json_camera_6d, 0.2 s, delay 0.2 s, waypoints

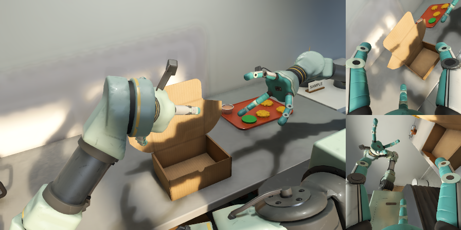R 228 -30 667, -79 50 -35, 37 85 37, 142, tips 0 -82 147, 71 41 147, -71 41 147. L -29 -9 564, 14 1 99, 99 -1 -14, 142, tips 0 82 147, 71 -41 147, -71 -41 147. Base. Camera 554, -10 -87 -48
{"right": {"position": [0.228, -0.030, 0.667], "rotation": [-0.485, -0.157, 0.860, 0.374, 0.852, 0.367], "gripper": 0.142, "thumb": [0.000, -0.082, 0.147], "index": [0.071, 0.041, 0.147], "middle": [-0.071, 0.041, 0.147]}, "left": {"position": [-0.029, -0.009, 0.564], "rotation": [-0.010, -1.000, 0.008, 0.990, -0.011, -0.141], "gripper": 0.142, "thumb": [0.000, 0.082, 0.147], "index": [0.071, -0.041, 0.147], "middle": [-0.071, -0.041, 0.147]}, "base": [0.000, 0.000, 0.000]}

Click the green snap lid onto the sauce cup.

{"right": {"position": [0.258, 0.036, 0.727], "rotation": [-0.576, -0.331, 0.748, 0.625, 0.411, 0.664], "gripper": 0.142, "thumb": [0.000, -0.082, 0.147], "index": [0.071, 0.041, 0.147], "middle": [-0.071, 0.041, 0.147]}, "left": {"position": [-0.028, -0.009, 0.563], "rotation": [-0.009, -1.000, 0.006, 0.990, -0.010, -0.141], "gripper": 0.142, "thumb": [0.000, 0.082, 0.147], "index": [0.071, -0.041, 0.147], "middle": [-0.071, -0.041, 0.147]}, "base": [0.000, 0.000, 0.000]}
